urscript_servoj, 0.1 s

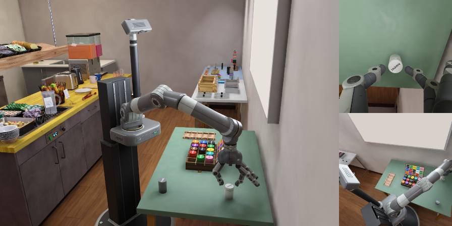R joints 15 59 28 55 -48 83 -49, 788 -29 92, 2 1 -100, 84 54 2, 50, tips 0 -38 176, 30 125 157, 0 35 178, -30 124 157. Torso joints 753. Base. Camera 1391 -1097 864, -64 70 -33, 74 67 -3
servoj([0.2646, 1.0224, 0.4835, 0.9609, -0.8381, 1.4518, -0.8467])
rq_move(171)
set_thumb([0.000, -0.038, 0.176])
set_index([0.030, 0.125, 0.157])
set_middle([0.000, 0.035, 0.178])
set_ring([-0.030, 0.124, 0.157])
set_torso([0.753])
set_base([0.000, 0.000, 0.0000])

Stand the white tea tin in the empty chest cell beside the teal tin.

servoj([0.2656, 1.0365, 0.4828, 0.9763, -0.8334, 1.4175, -0.8363])
rq_move(184)
set_thumb([0.000, -0.033, 0.176])
set_middle([0.000, 0.030, 0.178])
set_ring([-0.030, 0.125, 0.157])
set_base([0.000, 0.000, 0.0001])
